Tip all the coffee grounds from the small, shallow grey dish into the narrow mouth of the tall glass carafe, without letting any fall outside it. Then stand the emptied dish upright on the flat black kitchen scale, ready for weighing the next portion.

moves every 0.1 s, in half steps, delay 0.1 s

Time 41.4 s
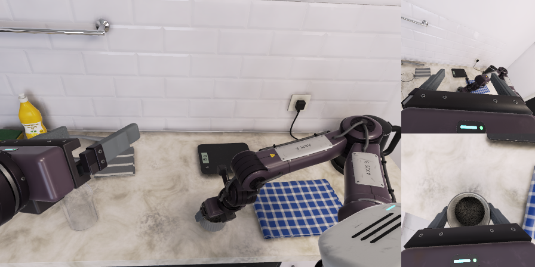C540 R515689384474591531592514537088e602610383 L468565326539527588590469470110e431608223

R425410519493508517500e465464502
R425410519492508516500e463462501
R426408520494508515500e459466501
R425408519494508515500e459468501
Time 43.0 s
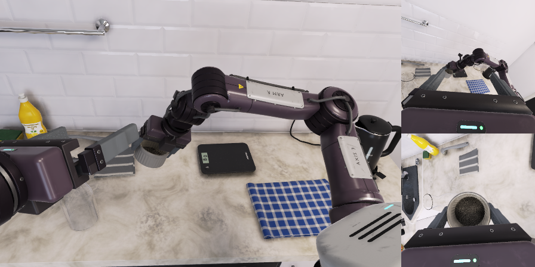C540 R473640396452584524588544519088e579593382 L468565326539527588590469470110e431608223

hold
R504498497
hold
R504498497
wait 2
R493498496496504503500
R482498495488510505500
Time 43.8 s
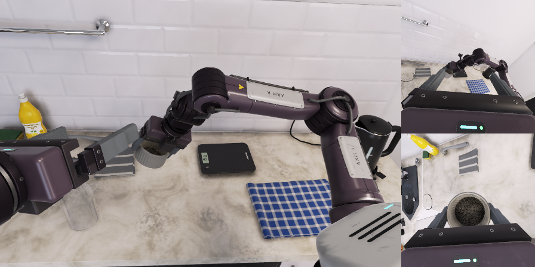C540 R473641396452584524588545519088e579593382 L468565326539527588590469470110e430608223

R467496494480520508500
R453494491474528511500
R440496489468534513500
R433494490466538514500
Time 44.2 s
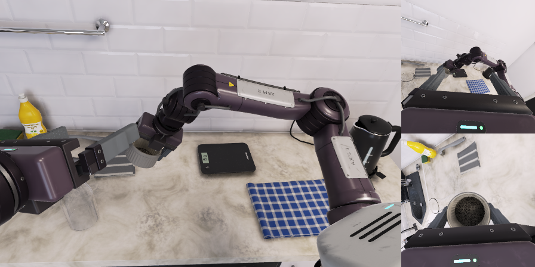C540 R464640395450585518586552495088e570594381 L468565326539527588590469470110e431608223

R431494489465538515500
R432494487464538517500
R433492490464538517500
R433492490463538515500
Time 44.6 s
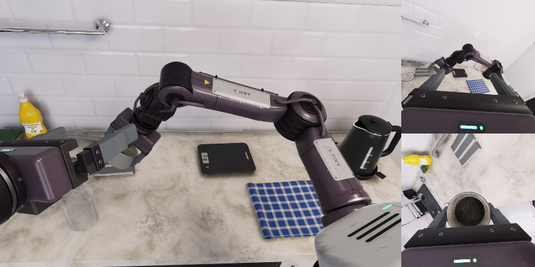C540 R448640393445583510572554456088e558597380 L468565326539527588590468470110e430608223

R433494490463538515500e442512481
R430494491464540517500e445514480
R432492492464540517500
R434492493463538515500
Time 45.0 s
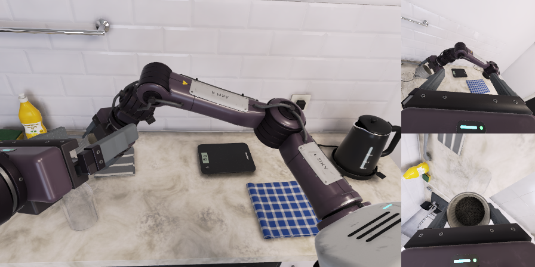C540 R432639392438578505548543424088e547600376 L468565326539527588590468470110e431608223

R434492493462538516500
R432494492464538517500
R434492493467538516500
R440492494467536516500
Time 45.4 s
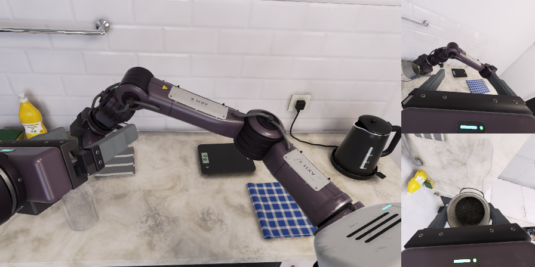C540 R416638390430572503519522404088e535604369 L468565326539527588590468470110e431608223

R454494494471528521500
R469494495478520525500
R489496499485512528500
R504498502492504532500
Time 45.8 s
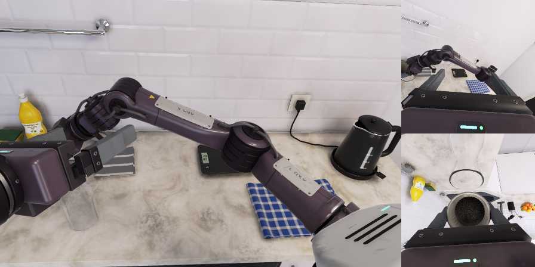C540 R406637389420561504497503400088e535612371 L467565326539527588590468470110e431608223

R511498501498500530500
R513498498499498529500
R511498497500498527500
R511496497500498525500
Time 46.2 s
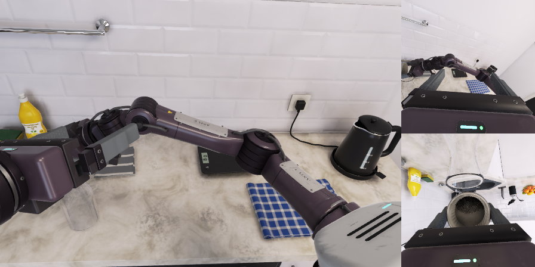C540 R407638390409542503496500400088e545623378 L468565326539527588590469470110e431608223

R510496498500500522500
R510496498499500520500e521526507
R510496498499498520500
R510496498500498518500
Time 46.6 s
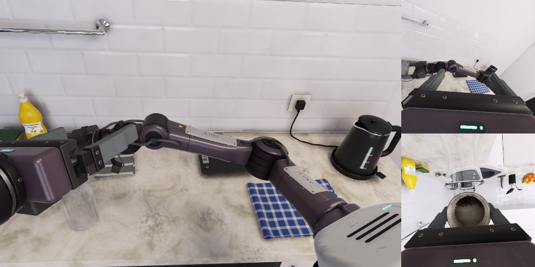C540 R409637389404527503497499400088e552630381 L468565326539527588590468470110e430608223

R510498498499500515500
R509494500498500517500
R507494499500500518500
R507496499501500516500
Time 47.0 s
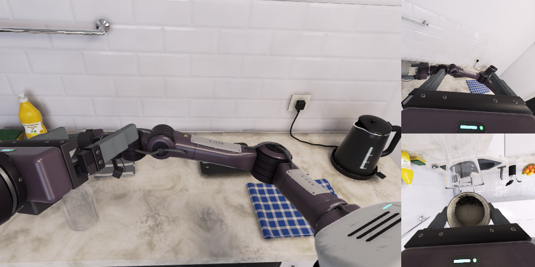C540 R410637390401516502497498400088e554634381 L468565326539527588590468470110e430608223

R510496498499500515500
R510494498498500517500
R510496498498498517500
R510496498500498518500
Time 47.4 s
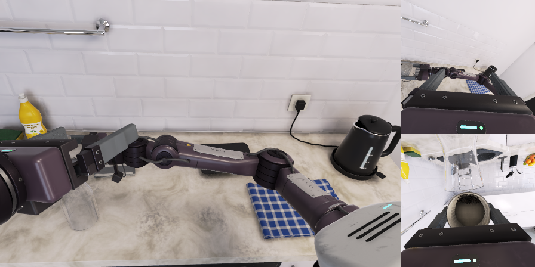C540 R411637390400502502498497400088e557641380 L468565326539527588590468470110e430608223

R509494500501500516500
R507494499499500515500
R508494497498500517500
R510498498498500517500
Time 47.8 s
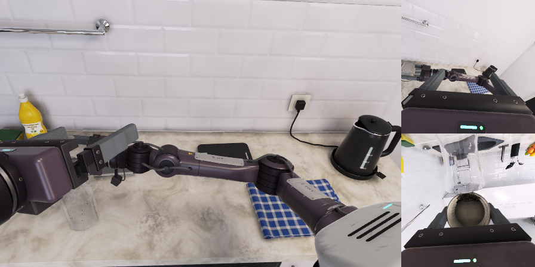C540 R412636390400492501499496400088e558644380 L468565326539527588590468470110e430608223

R510496498501500516500
R509496500501500516500
R509498500498500517500
R510496498498500517500
